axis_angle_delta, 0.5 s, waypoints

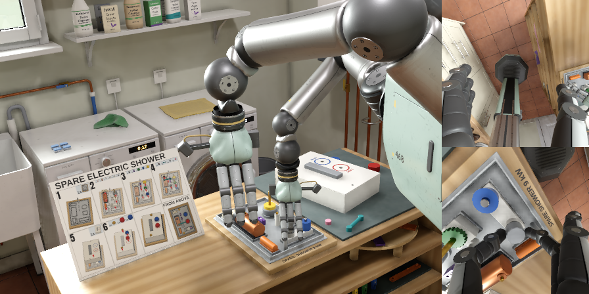R 257 -467 82, 3 15 -99, 16 98 15, 27, tips 0 -23 144, 23 84 143, 0 22 146, -23 85 142. L 483 -29 439, 0 0 -100, 0 -100 0, 126, tips 0 76 145, 23 -74 147, 0 -74 147, -23 -74 147. Base. Camera 604 825 903, -11 -92 -38, -99 15 -6

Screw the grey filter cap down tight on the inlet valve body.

right position: 0.0 0.0 0.0; rotation: 0.43 0.08 -0.90 0.2; gripper: 3.4; thumb: 0.0 -0.3 0.0; index: 0.0 0.4 -0.3; middle: 0.0 0.3 0.0; ring: 0.0 0.0 0.0
left position: 0.0 0.0 0.0; rotation: 0.62 -0.78 -0.09 0.1
base: 0.0 0.0 0.0
